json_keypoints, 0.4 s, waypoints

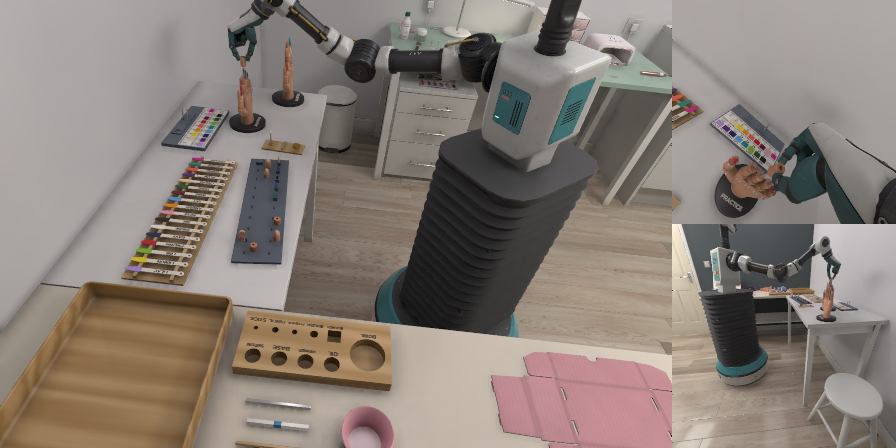R 515 -682 1016, 1 0 -100, 86 -52 1, 4, tips 15 33 124, 16 59 125, 7 45 63, -10 42 56, -22 42 51. Base. Camera 996 559 1516, -44 -60 -66, -85 53 8
{"arm": {"points": [514.0, -681.7, 1135.7, 504.4, -675.8, 1015.7, 525.2, -688.3, 1015.8], "thumb": [15.3, 32.6, 123.8], "index": [16.1, 59.2, 125.2], "middle": [6.6, 44.6, 62.9], "ring": [-10.5, 42.2, 56.3], "little": [-21.7, 41.6, 51.2]}, "base": [0.0, 0.0, 0.000]}

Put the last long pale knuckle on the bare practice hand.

{"arm": {"points": [514.0, -681.4, 1123.8, 506.8, -676.3, 1003.7, 523.9, -686.6, 1003.9], "thumb": [16.1, 42.2, 120.5], "index": [17.6, 48.8, 121.8], "middle": [6.6, 44.7, 62.9], "ring": [-10.7, 42.4, 56.1], "little": [-21.3, 41.6, 51.1]}, "base": [0.0, 0.1, 0.000]}
